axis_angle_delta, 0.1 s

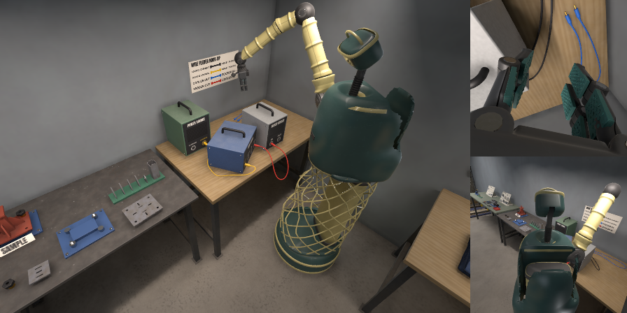R 570 -634 395, -15 -19 -97, 4 -98 19, 50. Base. Camera 694 1094 1124, -3 -77 -64, -100 3 1

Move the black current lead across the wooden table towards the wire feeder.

position: -2.7 -3.3 3.8; rotation: 0.11 0.06 -0.99 2.8
base: 0.0 0.0 0.0
